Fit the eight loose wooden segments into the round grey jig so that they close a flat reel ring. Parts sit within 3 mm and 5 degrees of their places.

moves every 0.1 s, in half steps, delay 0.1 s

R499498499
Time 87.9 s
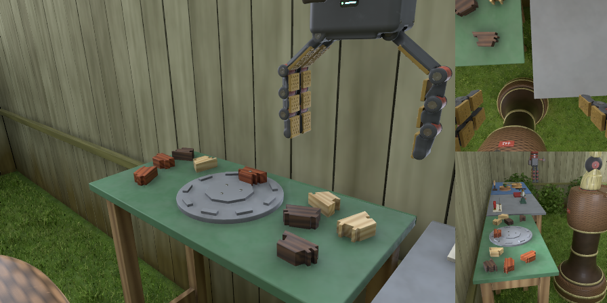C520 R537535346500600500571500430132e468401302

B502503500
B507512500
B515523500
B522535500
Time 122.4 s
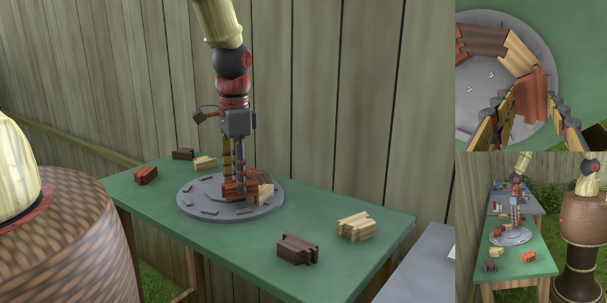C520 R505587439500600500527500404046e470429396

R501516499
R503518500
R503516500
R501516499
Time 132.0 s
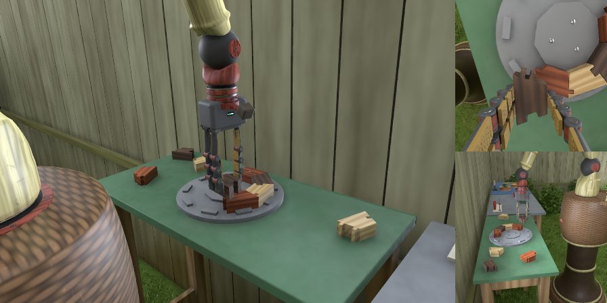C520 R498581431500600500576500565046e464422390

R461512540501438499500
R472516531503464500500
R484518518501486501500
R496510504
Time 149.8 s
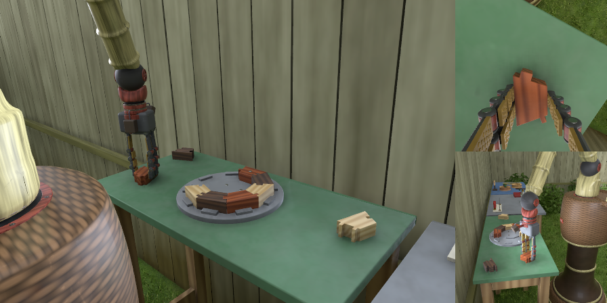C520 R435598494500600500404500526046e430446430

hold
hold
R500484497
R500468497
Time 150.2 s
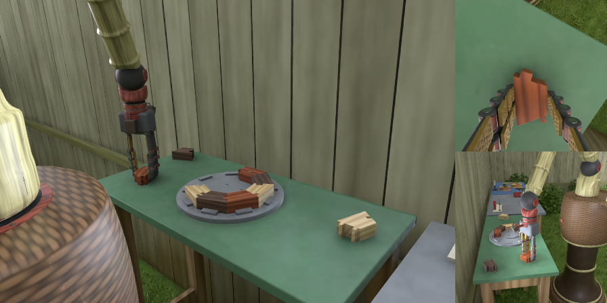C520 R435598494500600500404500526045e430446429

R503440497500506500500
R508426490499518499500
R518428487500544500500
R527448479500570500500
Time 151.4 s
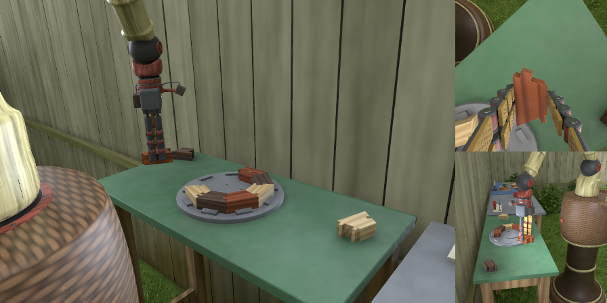C520 R451580484499600500492500600045e438431417

R538496471499588499500
R538496471500588500500
R541496471500588500500
R540496469500588497500
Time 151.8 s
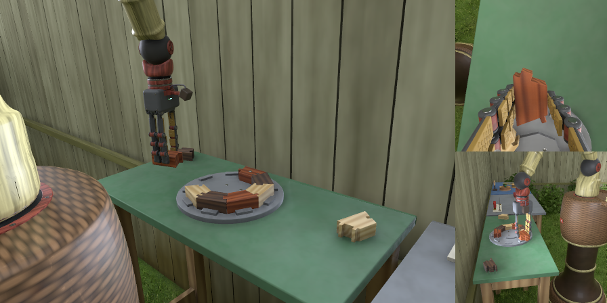C520 R458580479500600500545500589045e442430414

R540496469499588499500
R538498471500588500500
R540500472500588500500
R540502469499586499500
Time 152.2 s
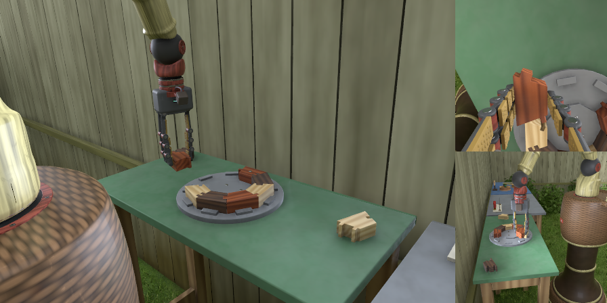C520 R467580473500600500592500539045e447429411

R546506467499580499500
R547510466501568499500
R537516472501542499500
R522516483500518500500
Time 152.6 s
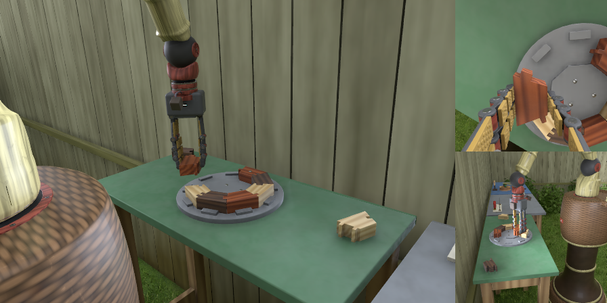C520 R476583467500600500599500484045e452429409

R507510493
R502502496
hold
hold
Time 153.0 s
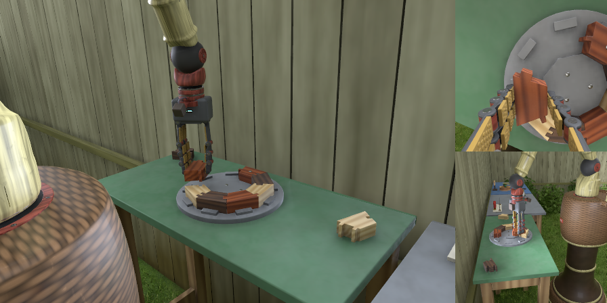C520 R479585465500600500597500476045e454431410

R500496497
hold
R500498497
R499502496
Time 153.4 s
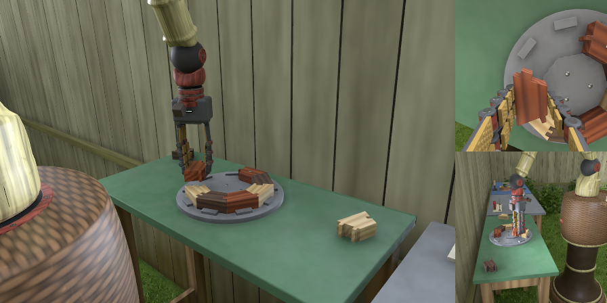C520 R479585465500600500597500476045e454431410

R499506496
R499506496
R500506497
R500508497
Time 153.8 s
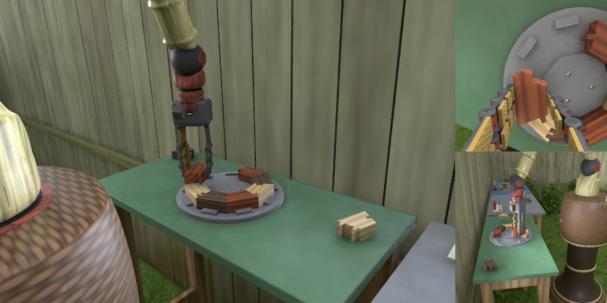C520 R479587465500600500597500476045e454431410

R500512497
R499516496
R499518496
R499518496
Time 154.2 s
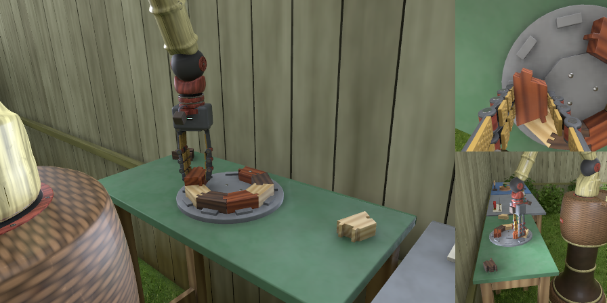C520 R479590465500600500597500476045e455433412

R499514496
R499512496
R500508497501502499500
R500506497
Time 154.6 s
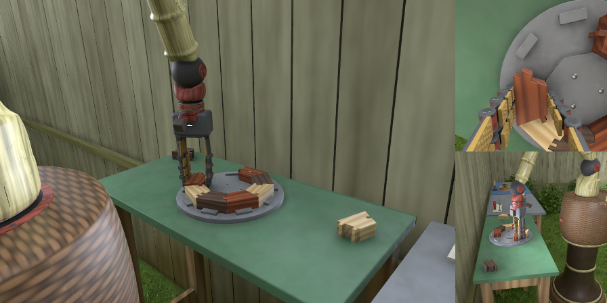C520 R478594465500600500597500476045e456436413

hold
R500498497
hold
hold
R500498497500500500512
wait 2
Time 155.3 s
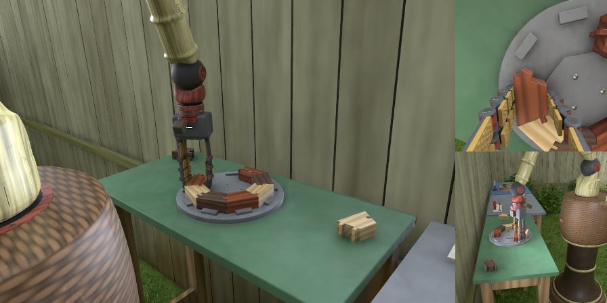C520 R478595465500600500597500475045e456437414

hold
hold
hold
hold
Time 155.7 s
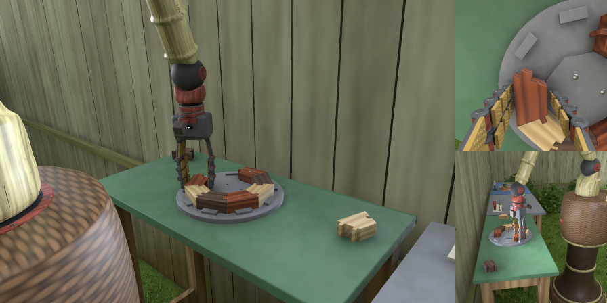C520 R479596465500600500597500475058e456437414

hold
R500484497500500500510
R500470500
R498450507500498500500
R496440517500492500500
R488444546500476500500
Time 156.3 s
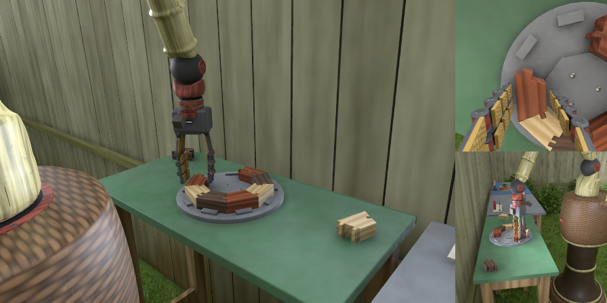C520 R478591465500600500597500476058e455434412

R482460578500458500500
R475478609500440500500
R473490622500428500500
R469496627501422501500
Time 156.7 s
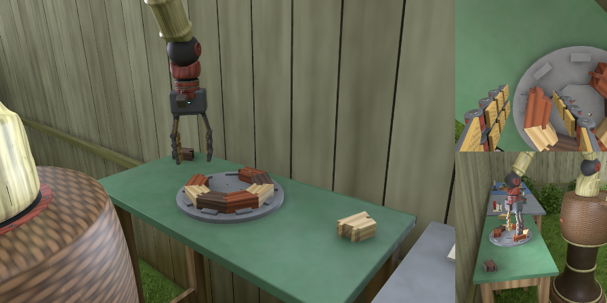C520 R476582477501600500600499496068e451434416

R469496627501422501500
R471496626501422501500
R471496626503422500500
R471500626503422500500
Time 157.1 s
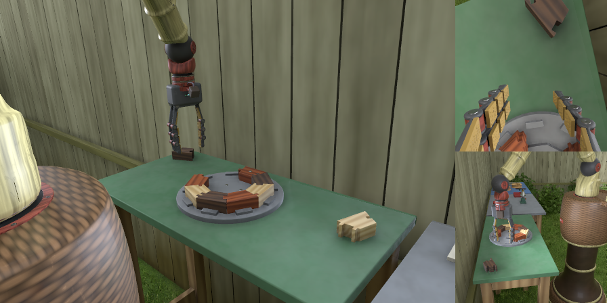C520 R469582507500600499584501555068e447446429

R470504622503426500500
R475514606503440500500
R480524585504458502500
R489526550504478502500
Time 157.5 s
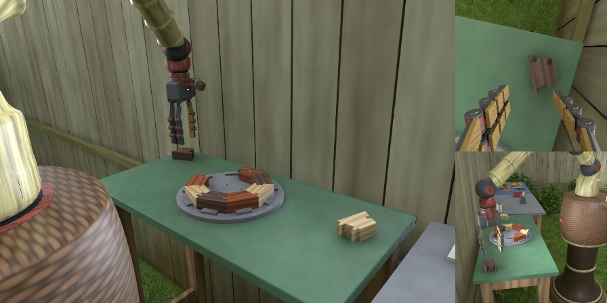C520 R463583532500600498546501589068e444464441

R495522521503492500500
R500510503
hold
hold
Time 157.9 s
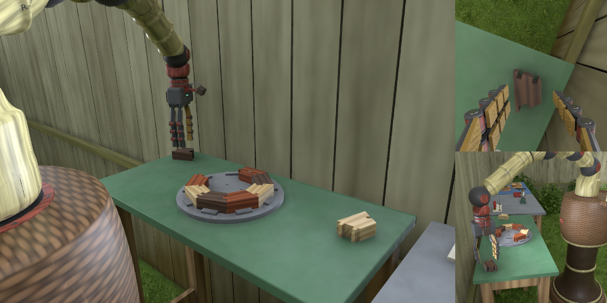C520 R461589539500600499537501593068e443474445

hold
hold
hold
R498508491
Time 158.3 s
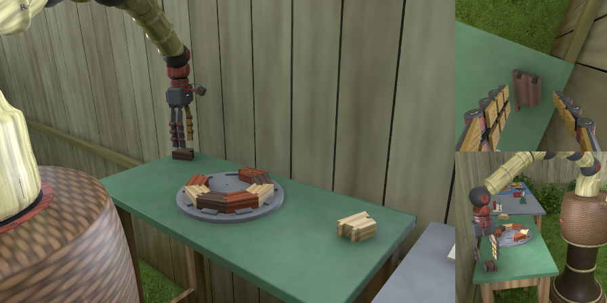C520 R461589539500600499537500593068e443474445

R496522487
R495536486
R499538490500500500474
R499530493
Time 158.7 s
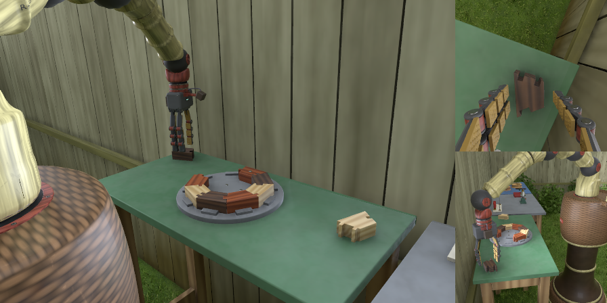C520 R461593538500600500537500593068e443476445

R500516497
hold
hold
R500494497503500500481
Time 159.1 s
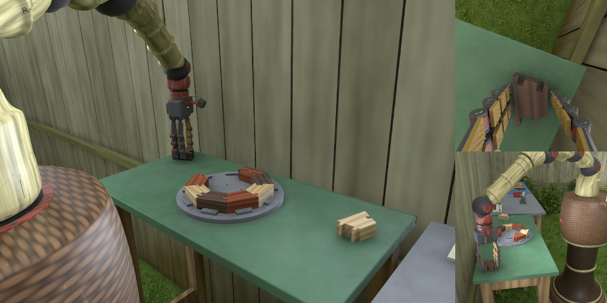C520 R461598538500600499537501593057e443479446

hold
R500496494500500500500
hold
R500496497
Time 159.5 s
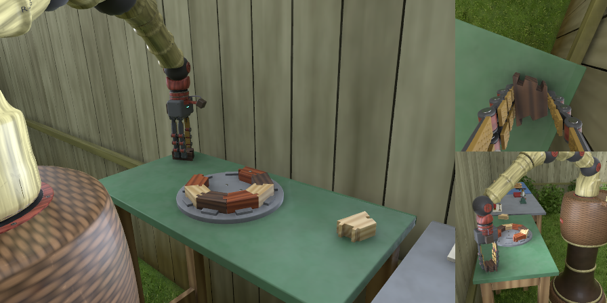C520 R461598538500600500537500593046e443479446

hold
hold
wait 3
R500496494
hold
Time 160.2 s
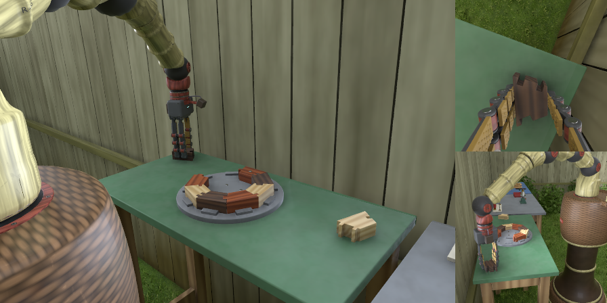C520 R461598538500600500537500593046e443479446

hold
hold
R499484496
R499470496
R500444494500502500500
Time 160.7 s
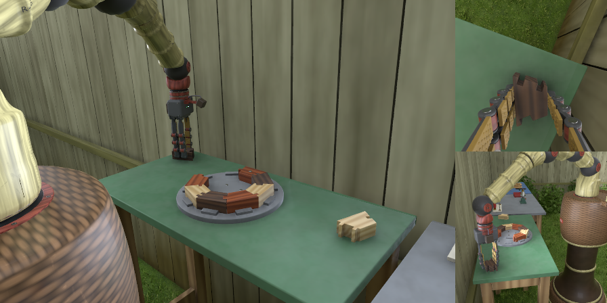C520 R461597538500600500537500593046e443478446

R503426489500508500500
R511422474500528500500
R519436453500550500500
R527458435500568500500
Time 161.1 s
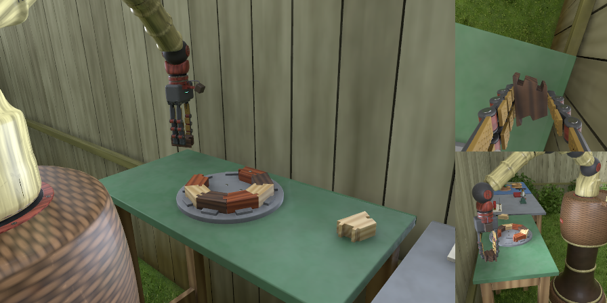C520 R462584534500600500549500587046e443467443

R531474427500578500500
R529488422499580501500
R531494421499582501500
R532496422497582500500
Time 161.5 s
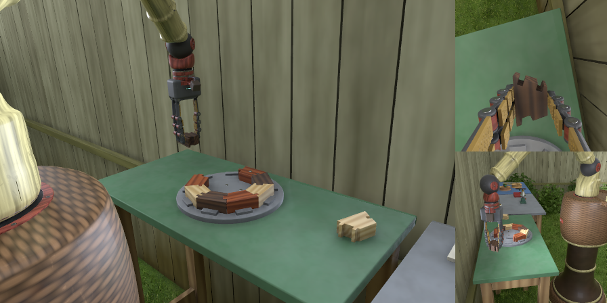C520 R468580522500600501583499555046e446453435

R532496422497582500500
R532496422499580501500
R531494421500582500500
R531494421499582499500
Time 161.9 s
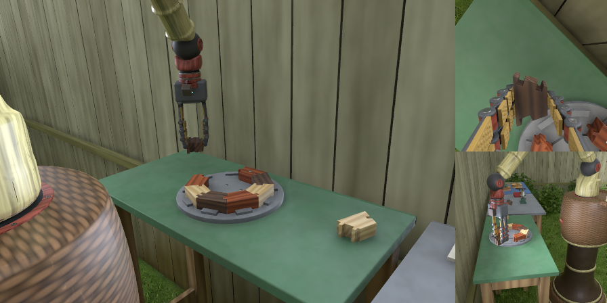C520 R475580505500600500600500493046e450445427

R531496421499582499500
R532498422499582501500
R532500422499578501500
R532506425500564500500
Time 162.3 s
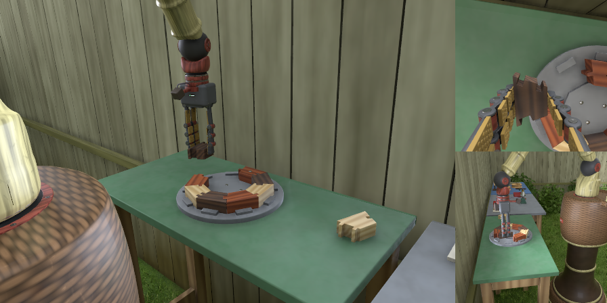C520 R481580491500600500584500445046e454438419

R528514429499548499500
R518518449499526499500
R510516472
R503510492
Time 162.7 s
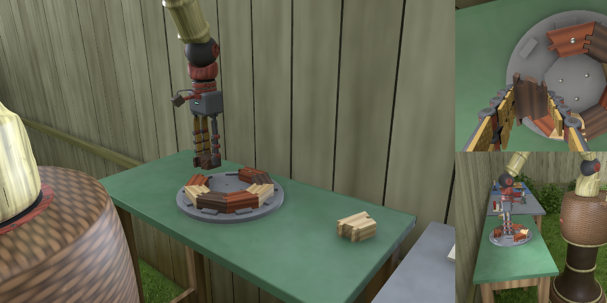C520 R487584477500600500559500419046e457435414

R500502497500500500500
hold
hold
R500500497
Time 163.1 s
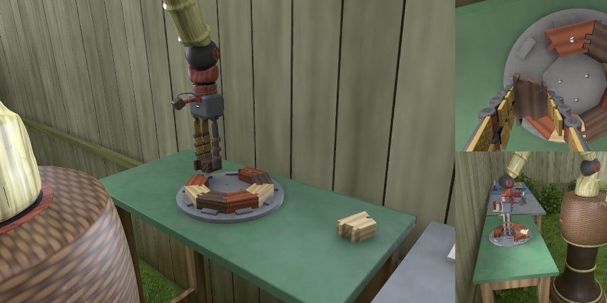C520 R487585477500600500559500419046e458436414

R499506499
R499510499
R499508499
R500508497
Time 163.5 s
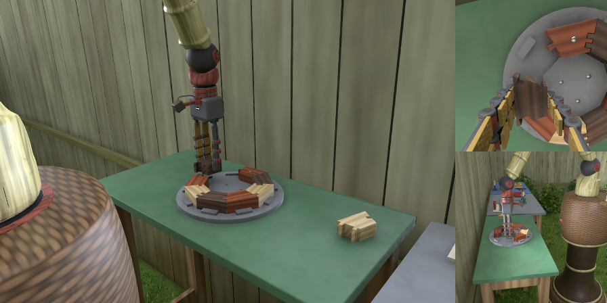C520 R487587477500600500559500419046e458437415

R500508497
R499514496
R497518497
R497518497
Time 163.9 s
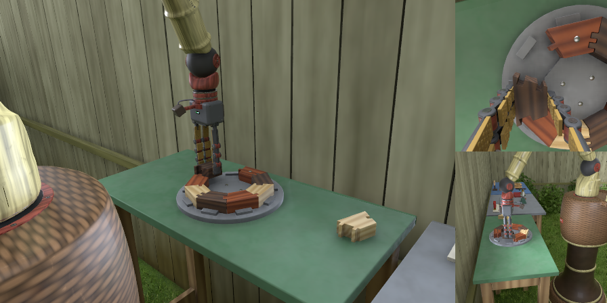C520 R487590477500600500559500419046e458439416

R499516496
R500512497
R500510497
R500506497
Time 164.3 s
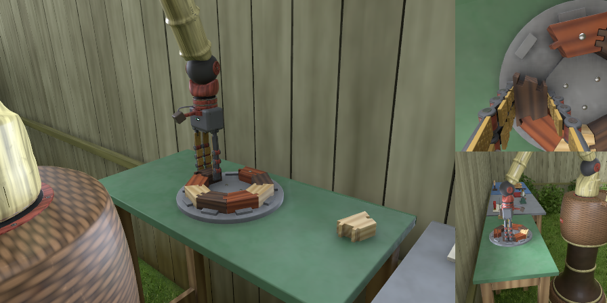C520 R486594477500600500559500419046e459442418

R500504497
R500500497
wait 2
R500498497500500500512
hold
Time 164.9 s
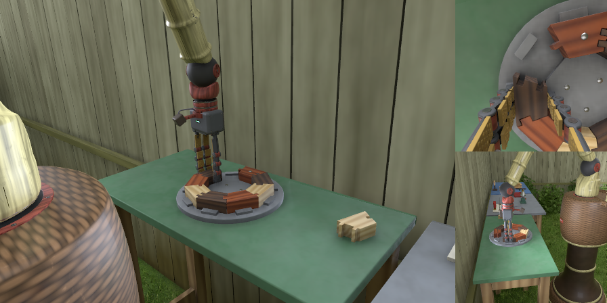C520 R486596477500600500559500419046e459443418

hold
hold
hold
hold
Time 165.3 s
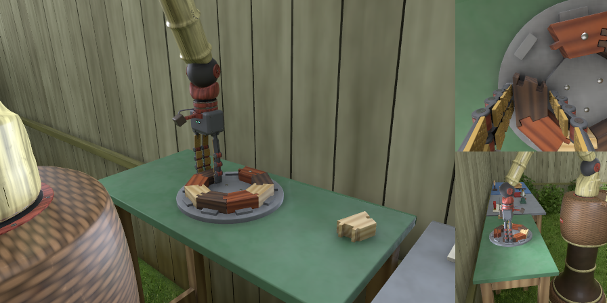C520 R486596477500600500559500419056e459443419

hold
hold
R499484499500500500510
R500468497
R503446494
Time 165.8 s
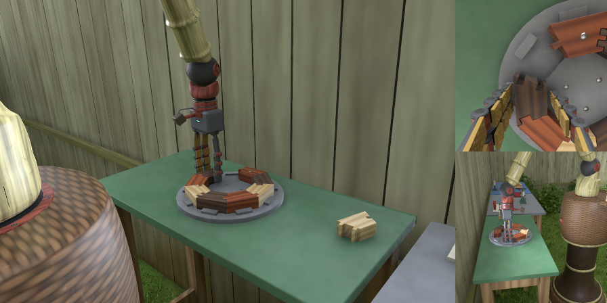C520 R486594477500600500559500419058e459443418

R512436486
R536440468500502500500
R562454447500504500500
R584474426499506501500
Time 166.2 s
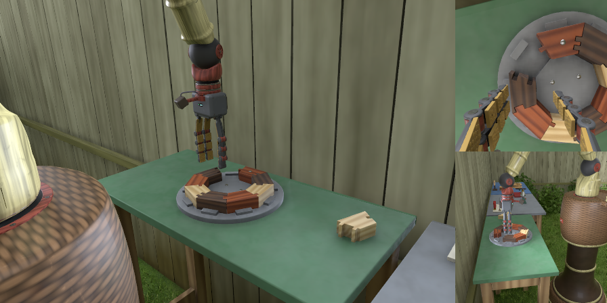C520 R491583473501600500558500419068e459435413

R598488417499508501500
R602496410500508500500
R602496410500506500500
R602496410499506499500
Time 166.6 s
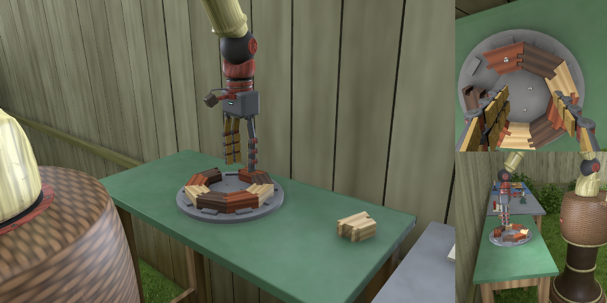C520 R511581456499600501554501416068e469432403

R604496412499508499500
R604498412499508499500
R604498412499506499500
R602498410499506499500
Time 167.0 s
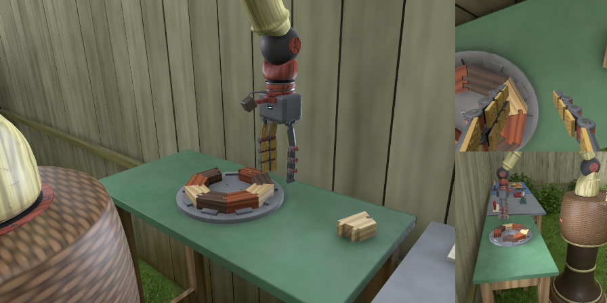C520 R529581441499600501550501413068e480432393

R602498410499508499500
R604500412500508497500
R601504415500506497500
R587514427499504499500
